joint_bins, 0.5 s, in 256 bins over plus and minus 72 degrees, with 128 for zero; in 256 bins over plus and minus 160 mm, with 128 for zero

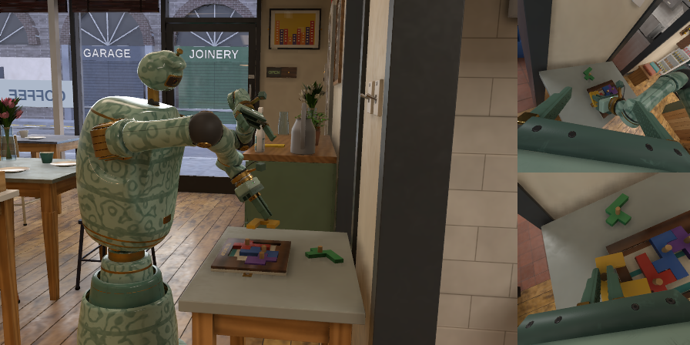R joints 114 15 -114 117 -155 94 87, 517 -37 92, 61 -4 -79, -7 -100 -1, 12. L joints 79 56 -31 140 107 -84 -104, 447 125 338, 55 -67 -50, -59 -73 34, 110. Torso joints 228. Base. Camera 835 -1454 466, -23 96 -16, 97 24 2

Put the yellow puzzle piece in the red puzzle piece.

132 120 125 115 140 141 145 0 128 128 128 128 128 128 128 255 128 128 128 128
